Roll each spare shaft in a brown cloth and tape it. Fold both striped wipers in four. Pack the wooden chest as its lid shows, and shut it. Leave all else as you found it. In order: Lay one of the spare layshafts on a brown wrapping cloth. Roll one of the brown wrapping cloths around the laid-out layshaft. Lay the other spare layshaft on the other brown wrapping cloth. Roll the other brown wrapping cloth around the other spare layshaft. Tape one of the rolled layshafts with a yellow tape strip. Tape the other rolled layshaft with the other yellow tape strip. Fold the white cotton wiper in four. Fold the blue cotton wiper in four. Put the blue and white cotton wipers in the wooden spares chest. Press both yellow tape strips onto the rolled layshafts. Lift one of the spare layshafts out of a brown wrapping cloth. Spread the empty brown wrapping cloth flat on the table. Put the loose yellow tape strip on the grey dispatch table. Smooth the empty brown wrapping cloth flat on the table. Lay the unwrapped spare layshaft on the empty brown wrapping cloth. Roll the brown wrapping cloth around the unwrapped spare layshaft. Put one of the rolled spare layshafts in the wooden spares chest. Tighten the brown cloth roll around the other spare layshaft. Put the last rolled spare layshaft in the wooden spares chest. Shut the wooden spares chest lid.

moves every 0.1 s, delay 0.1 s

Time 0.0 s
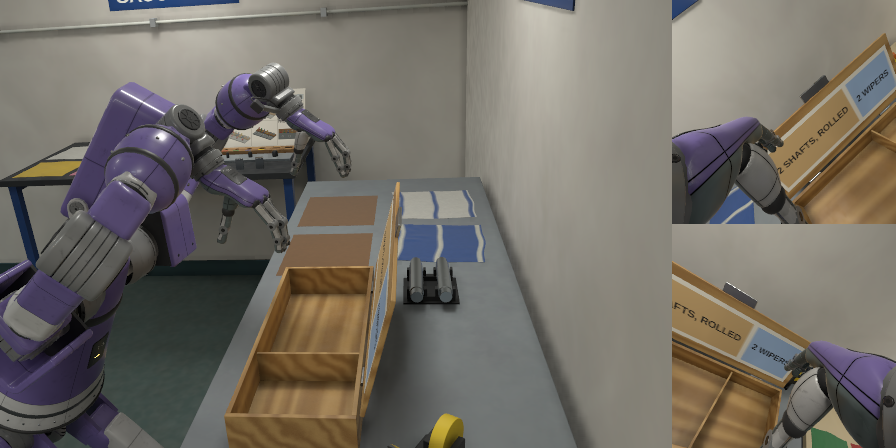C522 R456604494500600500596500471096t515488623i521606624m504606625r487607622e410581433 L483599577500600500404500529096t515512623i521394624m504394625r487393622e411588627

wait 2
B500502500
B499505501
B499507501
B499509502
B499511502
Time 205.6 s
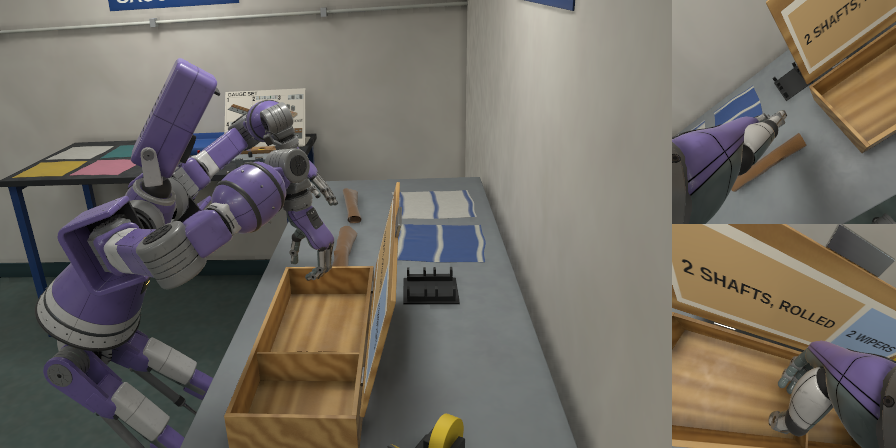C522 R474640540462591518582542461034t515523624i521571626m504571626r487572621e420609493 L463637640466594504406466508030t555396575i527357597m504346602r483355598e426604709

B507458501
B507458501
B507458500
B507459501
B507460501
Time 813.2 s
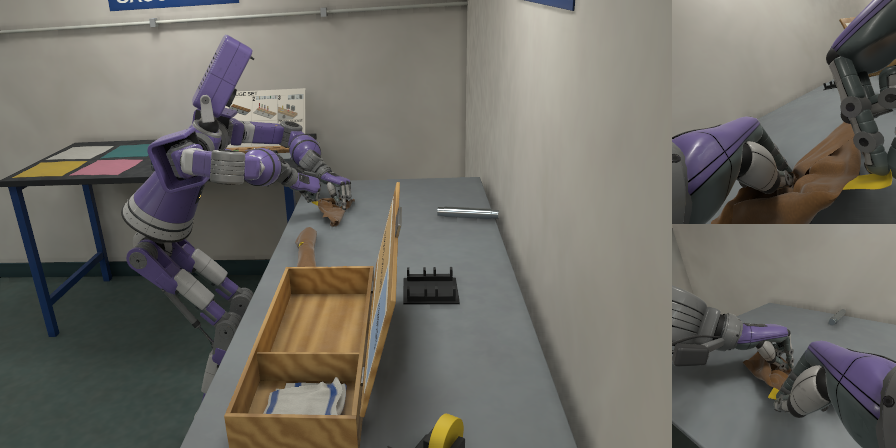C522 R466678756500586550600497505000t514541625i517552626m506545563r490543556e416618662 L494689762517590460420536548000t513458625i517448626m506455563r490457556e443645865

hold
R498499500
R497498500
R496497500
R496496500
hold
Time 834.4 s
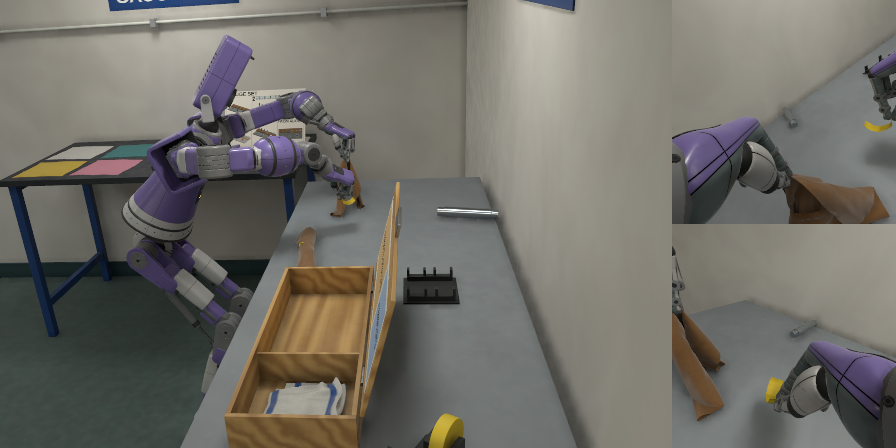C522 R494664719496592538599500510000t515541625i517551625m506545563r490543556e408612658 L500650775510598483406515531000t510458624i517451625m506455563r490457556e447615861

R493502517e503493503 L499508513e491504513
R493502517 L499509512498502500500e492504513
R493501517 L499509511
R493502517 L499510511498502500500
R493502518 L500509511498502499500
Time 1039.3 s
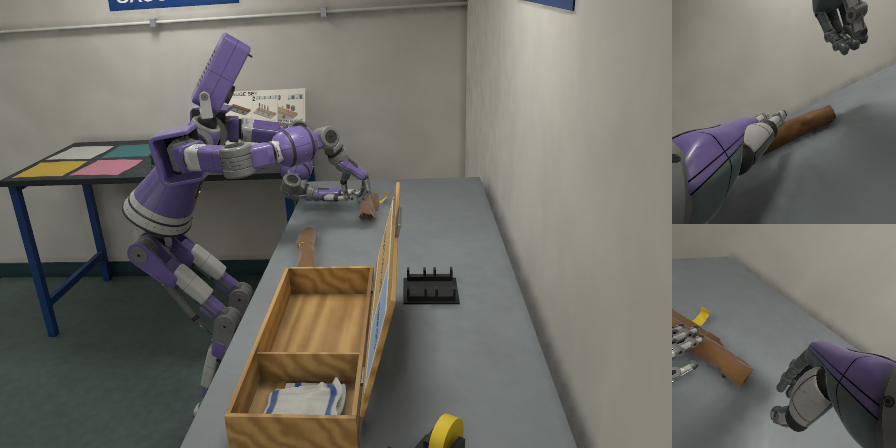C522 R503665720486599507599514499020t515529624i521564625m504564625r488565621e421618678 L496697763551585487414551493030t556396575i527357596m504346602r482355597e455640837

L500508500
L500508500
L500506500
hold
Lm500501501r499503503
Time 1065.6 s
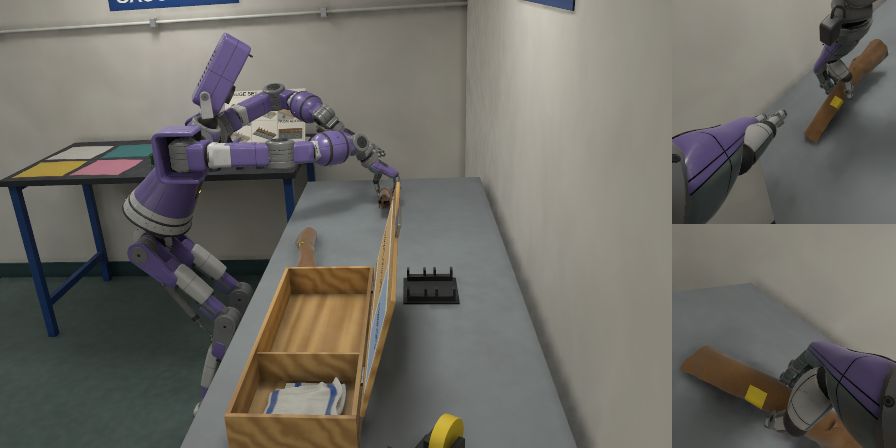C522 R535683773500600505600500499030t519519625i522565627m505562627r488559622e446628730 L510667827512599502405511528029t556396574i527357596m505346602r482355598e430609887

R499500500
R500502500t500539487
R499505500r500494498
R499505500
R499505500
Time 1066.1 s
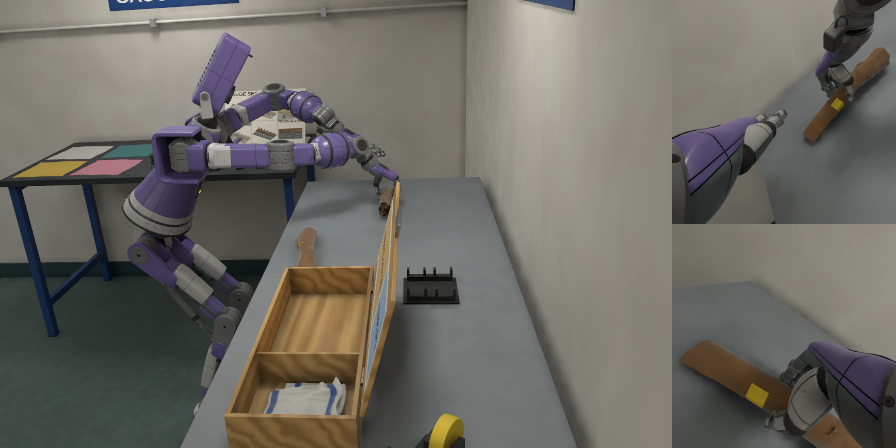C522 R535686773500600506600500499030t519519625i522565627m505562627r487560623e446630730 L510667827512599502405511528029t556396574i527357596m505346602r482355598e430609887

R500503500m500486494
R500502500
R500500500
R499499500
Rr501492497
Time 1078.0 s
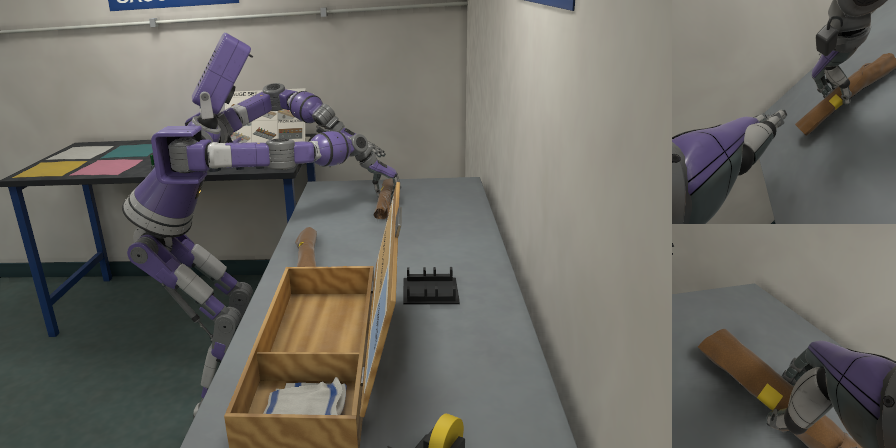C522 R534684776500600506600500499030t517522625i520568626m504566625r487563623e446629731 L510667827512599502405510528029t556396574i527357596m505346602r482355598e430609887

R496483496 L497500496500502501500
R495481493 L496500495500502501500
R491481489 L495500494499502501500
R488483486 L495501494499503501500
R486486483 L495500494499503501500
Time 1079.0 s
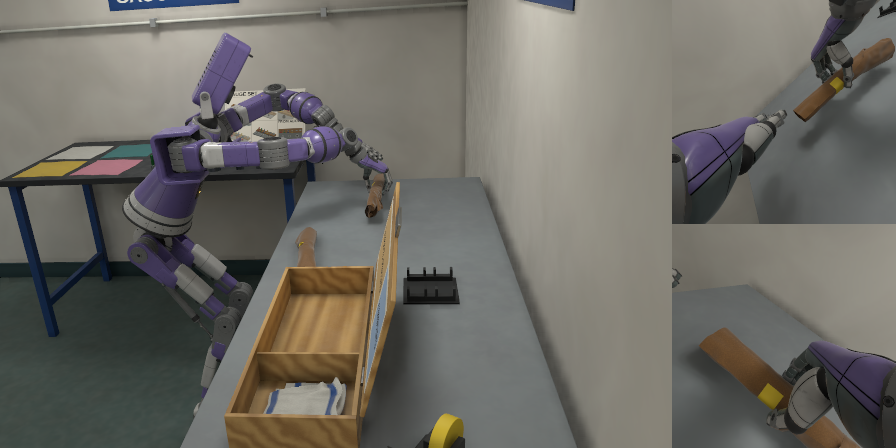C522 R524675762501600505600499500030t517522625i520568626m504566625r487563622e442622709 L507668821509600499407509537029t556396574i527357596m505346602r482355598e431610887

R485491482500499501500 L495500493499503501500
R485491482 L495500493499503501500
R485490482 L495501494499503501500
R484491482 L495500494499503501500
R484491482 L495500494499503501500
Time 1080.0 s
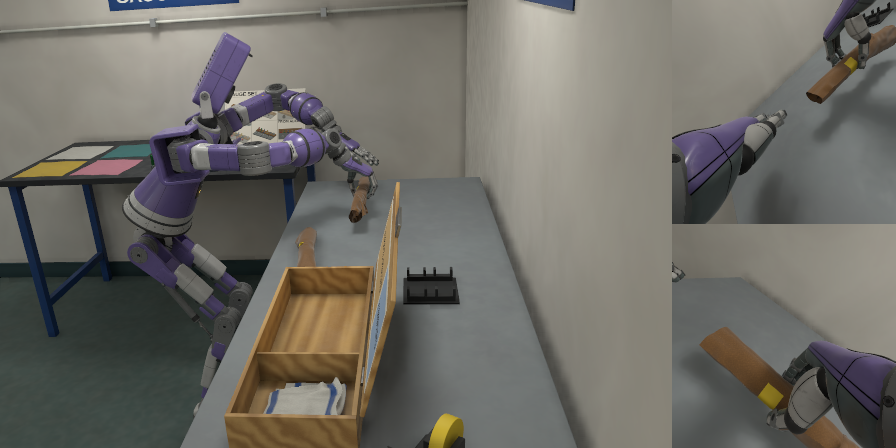C522 R510671743500600506600500501030t517522625i520568626m504566625r487563622e430620687 L503670813505600495412506546029t556396574i527357596m505346602r482355598e432609885

R485489483 L495500493499503501500
R485489483 L496501494499503501500
R485488484500499501500 L496501494499503501500
R484487483 L495501494499503501500
R485486483i500479493m500490496e485493487 L495500494499503501500
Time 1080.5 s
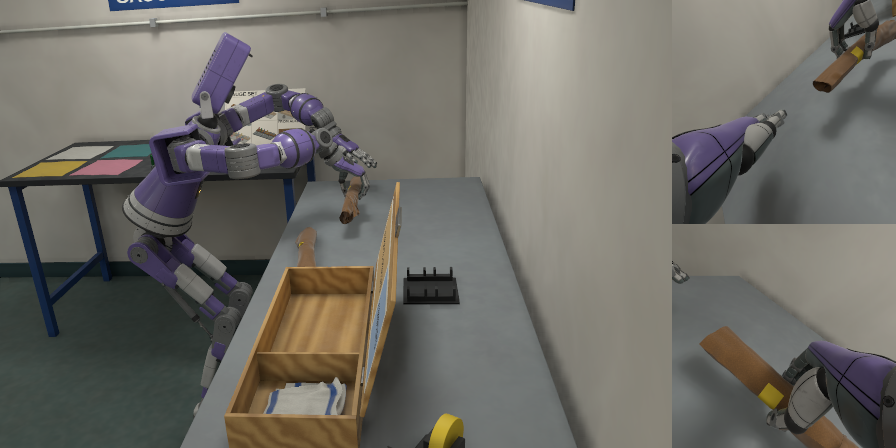C522 R503667734500600506600500502030t517522625i520568626m504566625r487563622e424619680 L501670810503600494414506551029t556396574i527357596m505346602r482355598e433610884

R485486483e483493487 L495501494499503501500
R485485484e483494488 L495501493499503501500
R485486485e484497489 L495500493499503501500
R485485485e483496489 L495501493499503501500
R486485485e484497490 L496501494499503500500
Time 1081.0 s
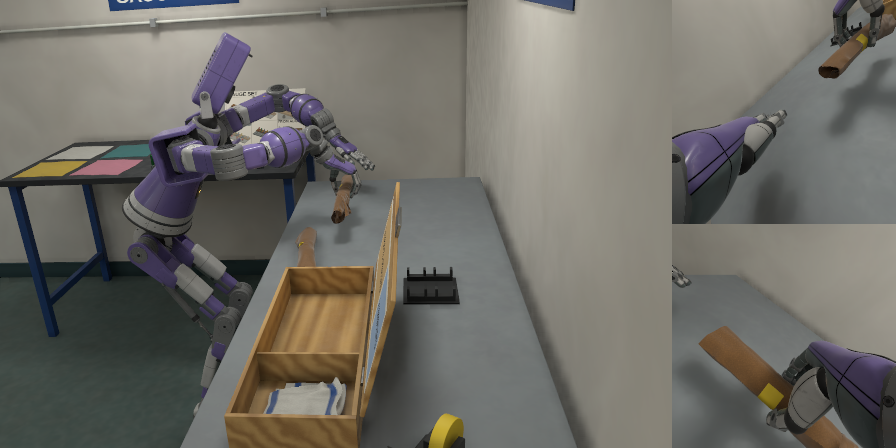C522 R496662725499600506600500502030t518522625i521568626m504566625r487563622e414617672 L499671806500600492417505556029t556396574i527357596m505346602r482355598e434610883

R487484486e484495491 L496500494499503500500
R488487488e487496493 L496500495499502501500
R491488491499499500500e490496495 L497500497
R494490494e492497496 L498500498500501500500
R497493498 L498500499500501500500
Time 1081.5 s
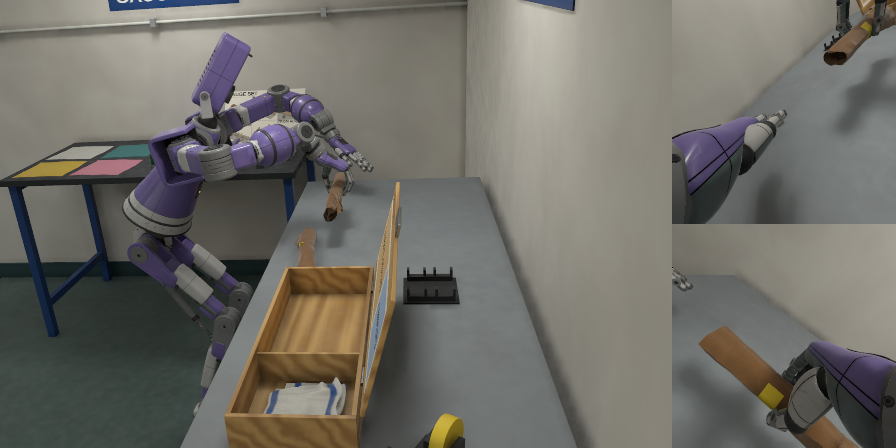C522 R491658719500600505600500503030t517522625i521568626m504566625r487563623e408616669 L498671804499600490419505558029t556396574i527357596m505346602r482355598e435610883

L499500500
hold
hold
R499495500
hold
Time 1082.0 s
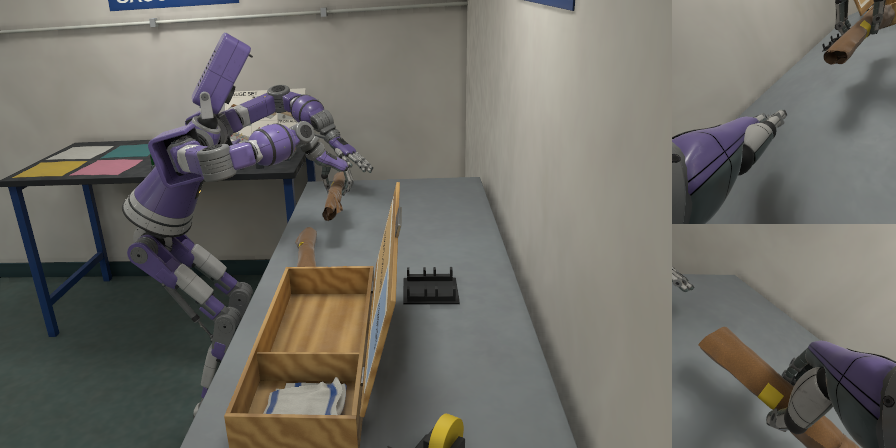C522 R491658719499600505600500503030t518522625i521568626m504566625r487563622e407616668 L498671803499600491419505559029t556396574i527357596m505346602r482355598e435611882

L499499501
L498499501
hold
hold
hold
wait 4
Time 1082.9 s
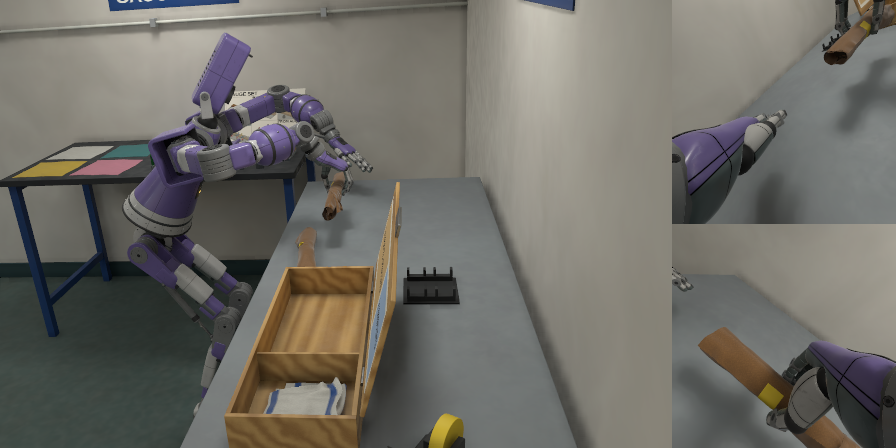C522 R491658719499600505600500503030t518522625i521568626m504566625r487563622e407616668 L497671803499600491419505559029t556396574i527357596m505346602r482355598e435611883

hold
hold
hold
hold
hold
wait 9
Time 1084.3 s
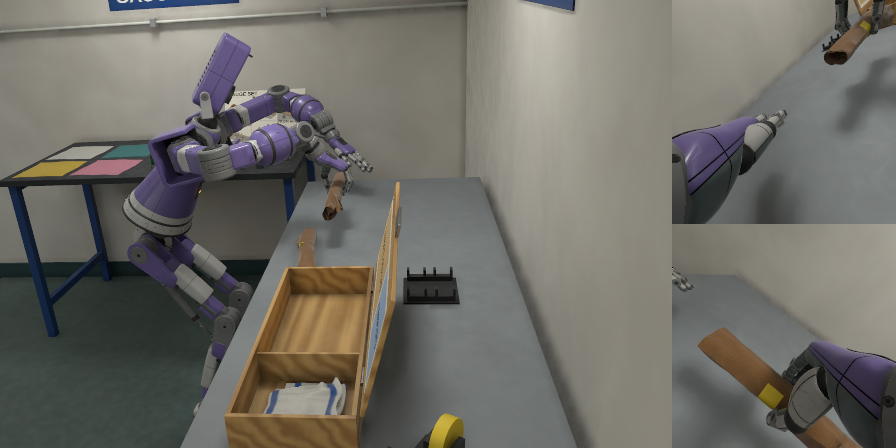C522 R491658719499600505600500503030t518522625i521568626m504566625r487563622e407616668 L497671803499600491419505559029t556396574i527357596m505346602r482355598e435611883

hold
hold
hold
hold
hold
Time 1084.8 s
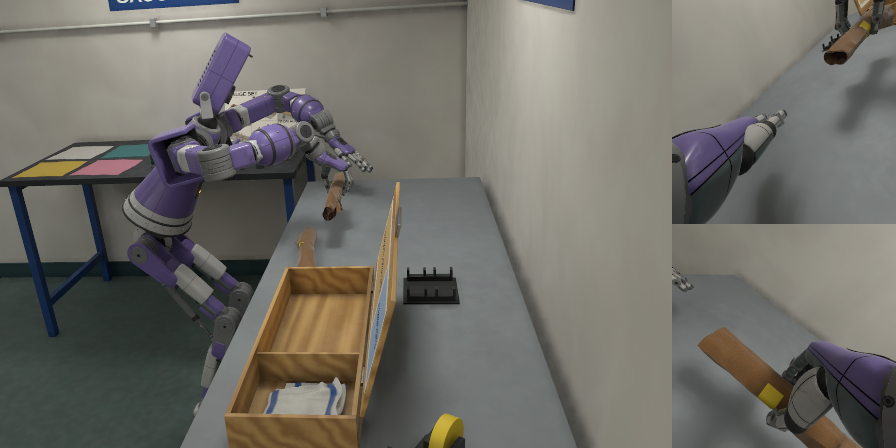C522 R491658719499600505600500503030t518522625i521568626m504566625r487563623e407616668 L497671803499600491419505559029t556396574i527357596m505346602r482355598e435611883

hold
hold
hold
hold
hold
hold
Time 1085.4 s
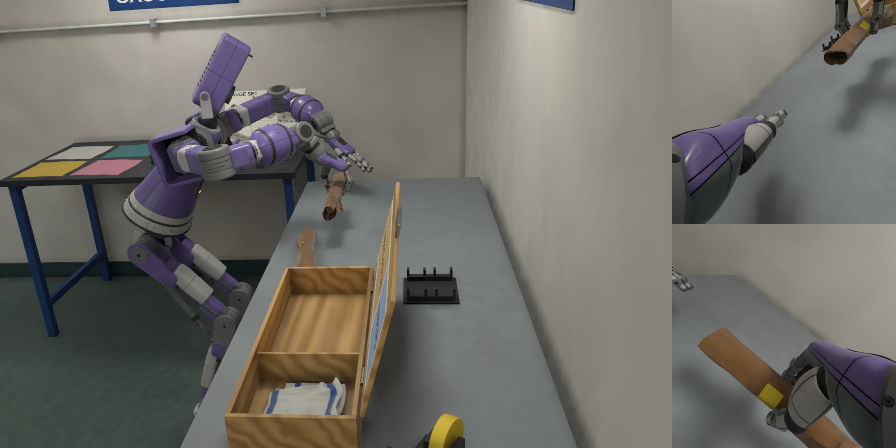C522 R491658719499600505600500503030t518522625i521568626m504566625r487563623e407616668 L497671803499600491419505559029t556396574i527357596m505346602r482355598e435611883

hold
hold
hold
hold
hold
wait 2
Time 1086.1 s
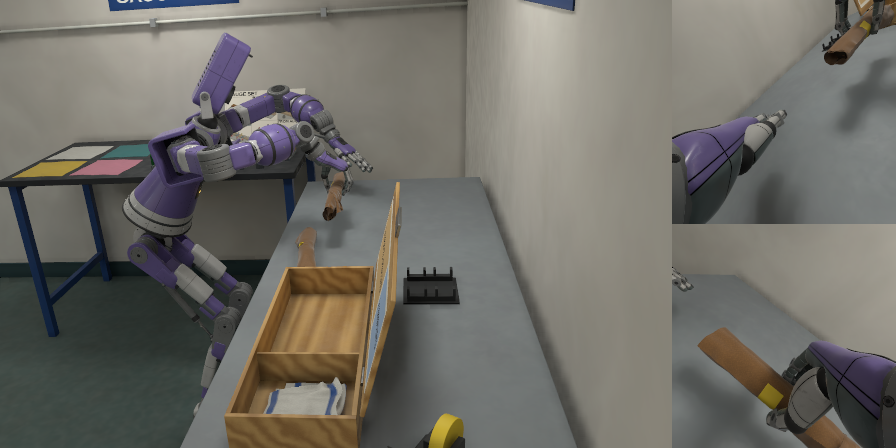C522 R491658719499600505600500503030t518522625i521568626m504566625r487564623e407616668 L497671803499600491419505559029t556396574i527357596m505346602r482355598e435611883

hold
hold
R499491500
R499487500498500500500
R500484501
R499485502497500500500
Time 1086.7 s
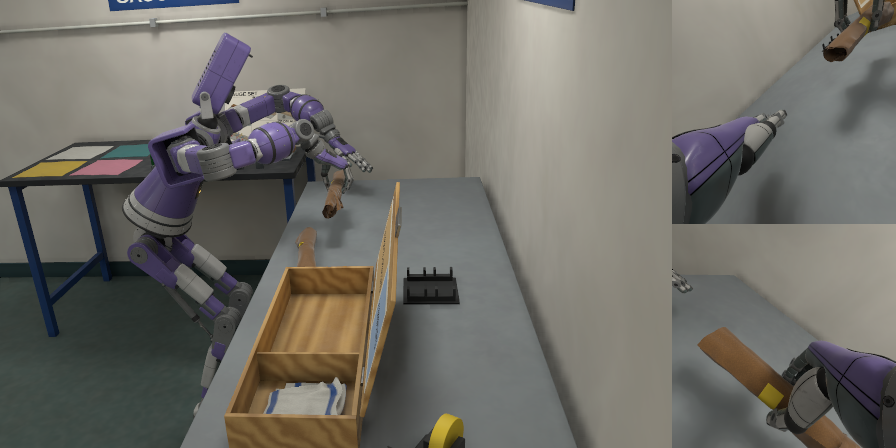C522 R491655718500600503600500503030t518522625i521568626m504566625r487563623e408615669 L497671803499600491419505559029t556396574i527357596m505346602r482355598e435611883

R499486501497500500500
R499486501497500500500
hold
R499493501
hold
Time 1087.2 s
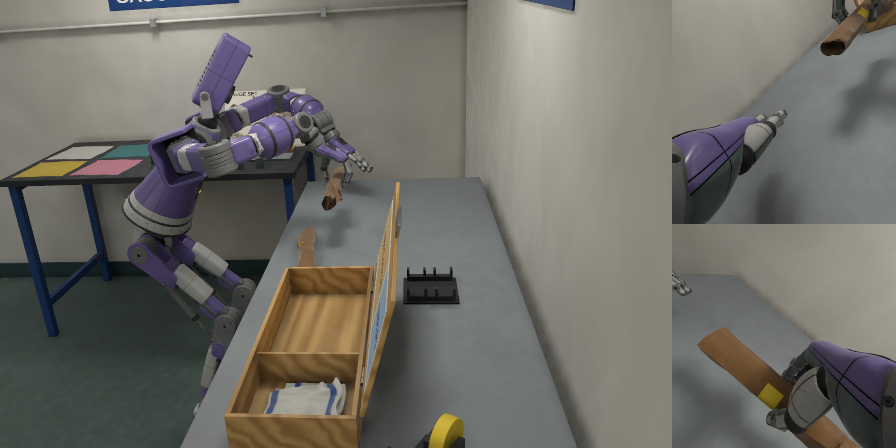C522 R491652719500600500600500503030t518522625i521568626m504566625r487563622e409613669 L497671804499600491419505559029t556396574i527357596m505346602r482355598e435611883

R499495500
hold
B501498500
B501491500
B501485500
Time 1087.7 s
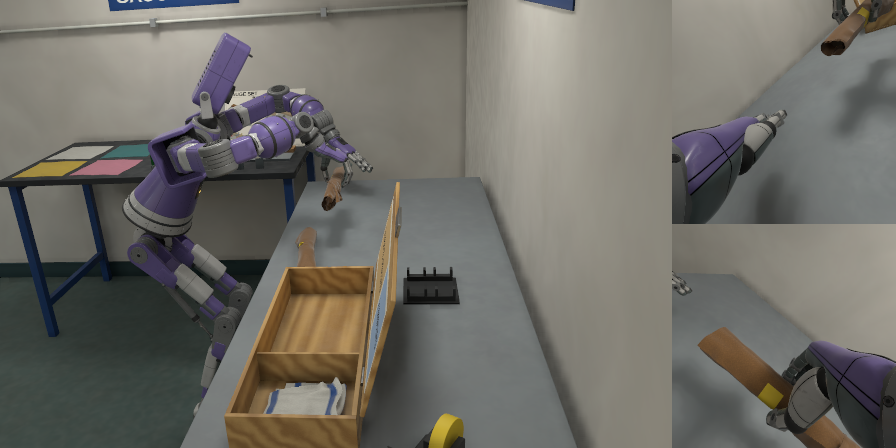C522 R491651718500600500600500503030t518522625i521568626m504566625r487563622e409613669 L497671803499600490419505559029t556396574i527357596m505346602r482355598e435611882

B501482500
B501487500
hold
hold
B500500500
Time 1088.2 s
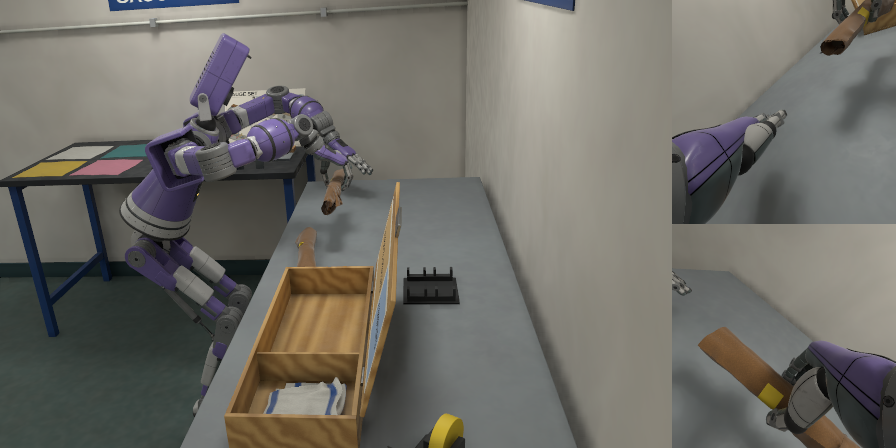C522 R491652712500600500600500503030t518523625i521568626m504566625r487563622e408613663 L497671797499600491419505559029t556396574i527357596m505346602r482355598e435611876

B500499500
B500497500
B500496500
B500496500
B500496500
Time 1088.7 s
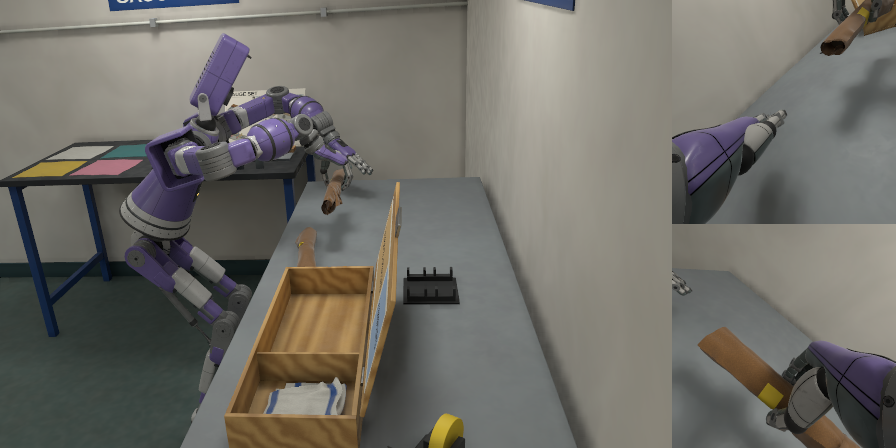C522 R490652711500600500600500503030t518523625i521568626m504566625r487563622e408613662 L497671796499600491419505559029t556396574i527357596m505346602r482355598e435611875

B500495500
B500494500
B501493500
B501493500
B501493500
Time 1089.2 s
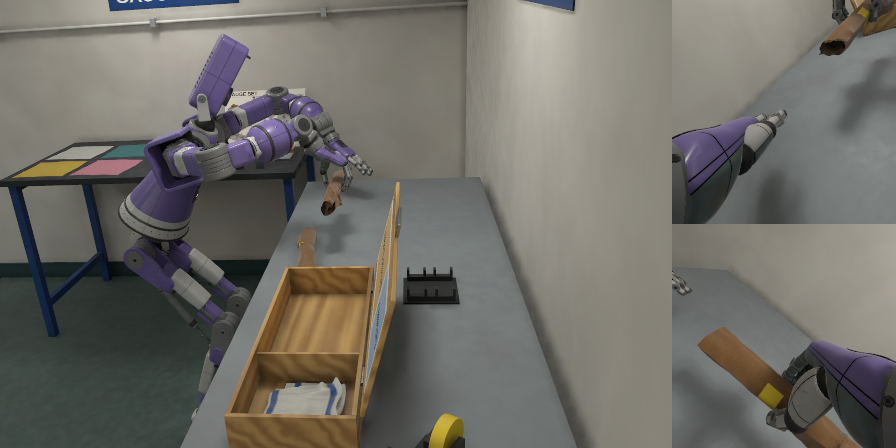C522 R490652708500600500600500503030t518522625i521568626m504566625r487563622e408613659 L497671793499600490419505559029t556396574i527357596m505346602r482355598e434611873

B500493500
B500492500
B500491500
B501490500
B501490500
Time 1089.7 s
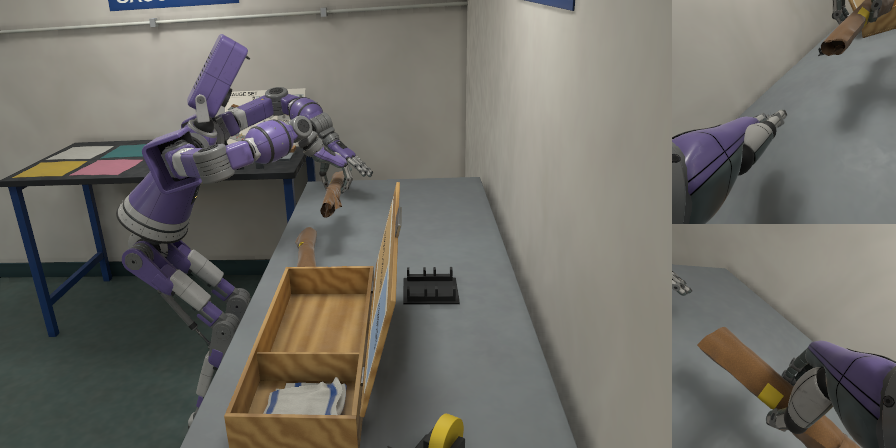C522 R490652703500600500600500503030t518522625i521568626m504566625r487563623e408613654 L497671788499600491419505559029t556396574i527357596m505346602r482355598e434611868

B501490500
B500490500
B500490500
B501489500
B501489500
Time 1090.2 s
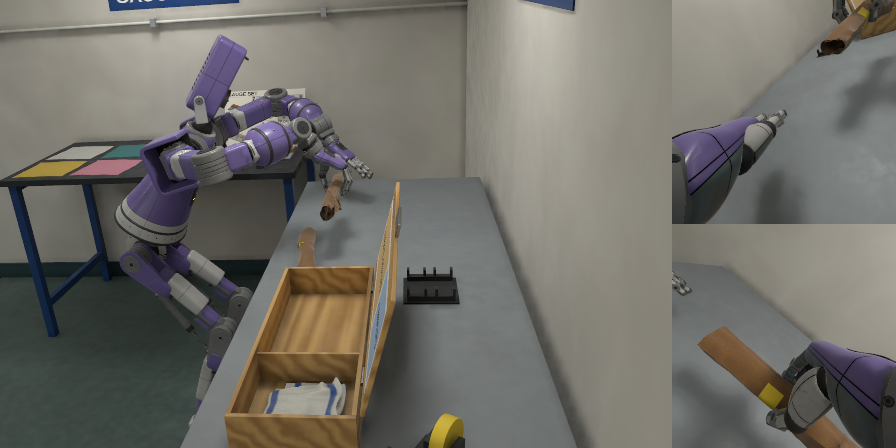C522 R490652699500600500600500503030t518523625i521568626m504566625r487564623e408613650 L496671784499600491419505559029t556396574i527357596m505346602r482355598e434611863

B501488500
B500488500
B500488500
B501489500
B501489500
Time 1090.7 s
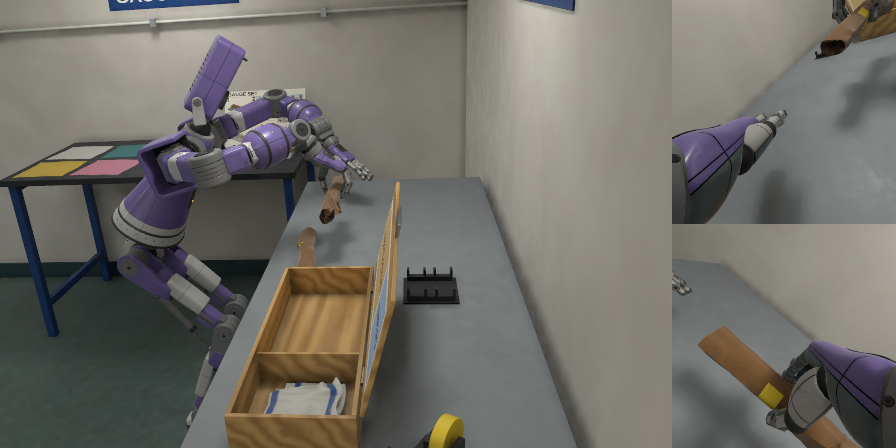C522 R489652692500600500600500503030t518522625i521568626m504566625r487564623e407613644 L496671777499600491419505559029t556396574i527357596m505346602r482355598e434611857

B501489500
B501488500
B501488500
B500488500
B500489500
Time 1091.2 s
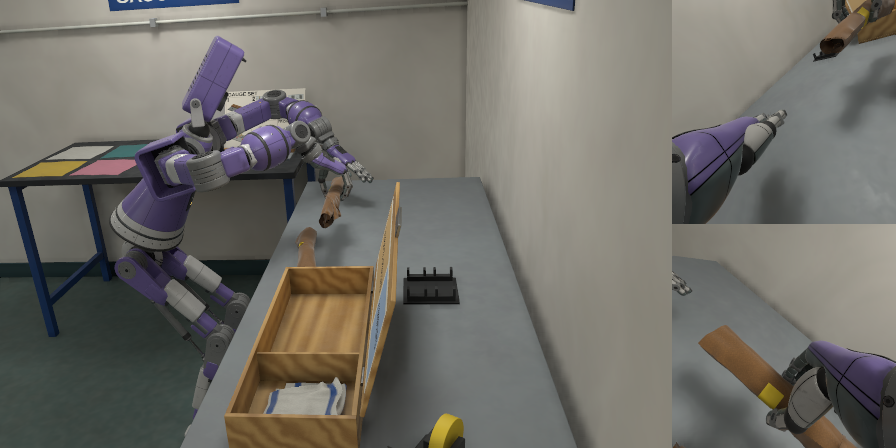C522 R489652686500600500600500503030t518522625i521568626m504566625r487564623e407613637 L496671771499600491419505559029t556396574i527357596m505346602r482355598e434611850

B501489500
B501490500
B501490500
B500490500
B500490500
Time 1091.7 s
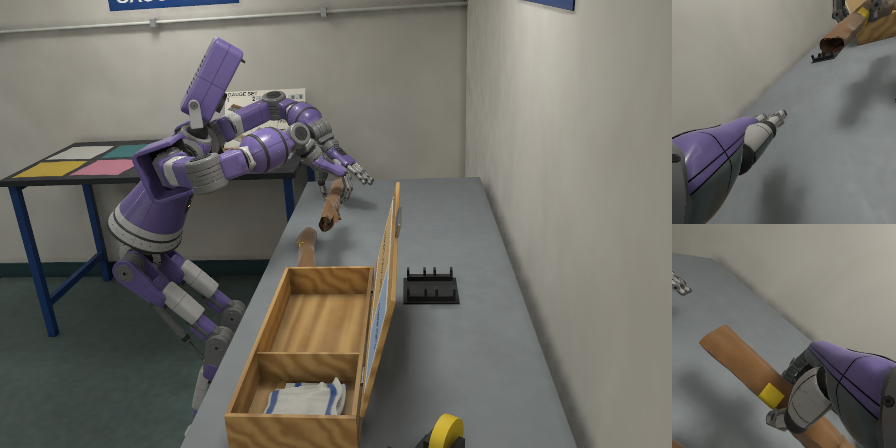C522 R489652681500600500600500503030t518522625i521568626m504566625r487564623e407613633 L496671766499600491419505559029t556396574i527357596m505346602r482355598e433611846

B500490500
B501491500
B501492500
B501492500
B500492500
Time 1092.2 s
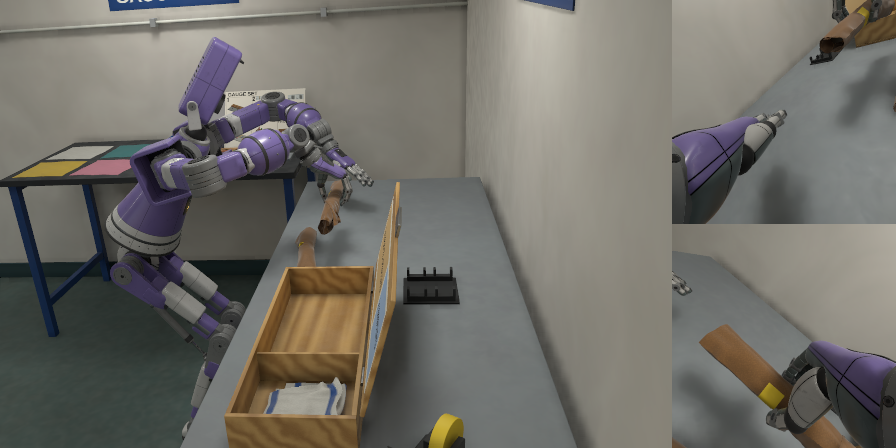C522 R489652677500600500600500503030t518523625i521568626m504566625r487564623e407613628 L496671761499600491419505559029t556396574i527357596m505346602r482355598e433611841

B500493500
B500494500
B501494501
B501495501
B500495500
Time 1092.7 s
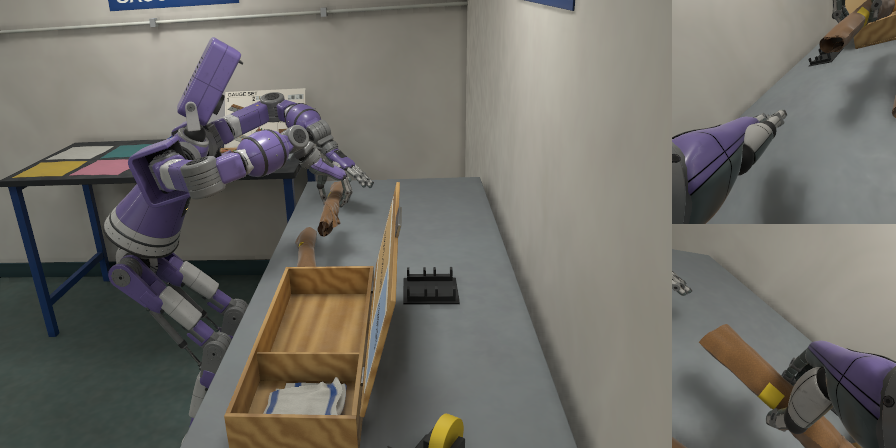C522 R489652673500600500600500503030t518523625i521568626m504566625r487564623e407613624 L495671758499600491419505558029t556396574i527357596m505346602r482355598e433611837

B500496499
B500497500
B500497500
hold
hold
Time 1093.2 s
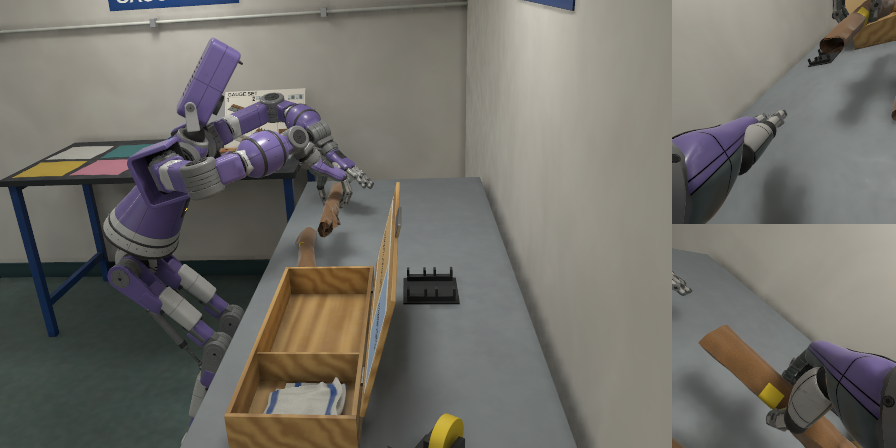C522 R489652671500600500600500503030t518523625i521568626m504566625r487564623e407613622 L495671756499600490419505558029t556396574i527357596m505346602r482355598e433611836

B500499500
B500497500
B501491500
B501483500
B502476500
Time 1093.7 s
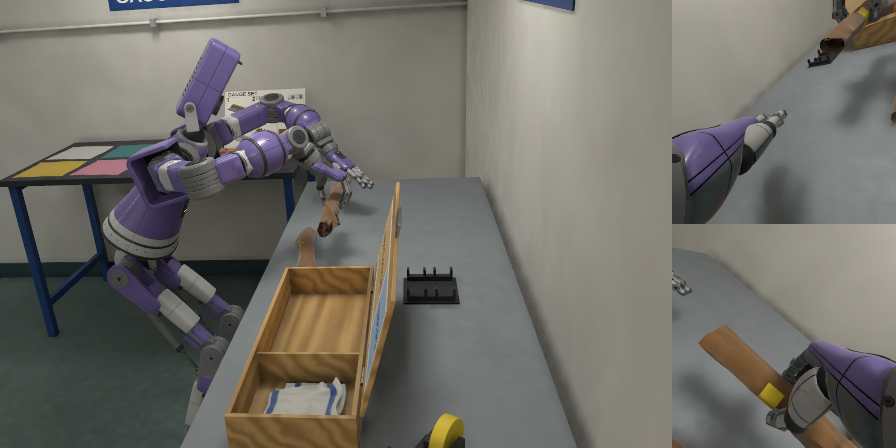C522 R489651670500600500600500503030t518523625i521568626m504566625r487564623e407613621 L495671755499600490419505558029t556396574i527357596m505346602r482355598e433611834

B502471500
B502468500
B502467501
B502470501
B501475500
